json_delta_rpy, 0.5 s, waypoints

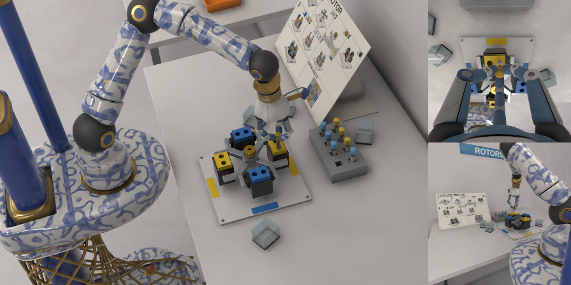R 525 -114 1066, 10 1 -99, -50 -86 -6, 11, tips 0 -13 146, 12 6 146, -12 7 146. Base. Camera 187 -1286 2358, 10 68 -73, 96 -26 -11

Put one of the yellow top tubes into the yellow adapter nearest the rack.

{"arm": {"position": {"x": 0.1, "y": -0.1, "z": -12.4}, "grip": 0.00, "thumb": {"thumb_x": 0.0, "thumb_y": 7.2, "thumb_z": -3.8}, "index": {"index_x": -9.9, "index_y": -5.4, "index_z": -5.7}, "middle": {"middle_x": 9.8, "middle_y": -4.3, "middle_z": -5.0}}}
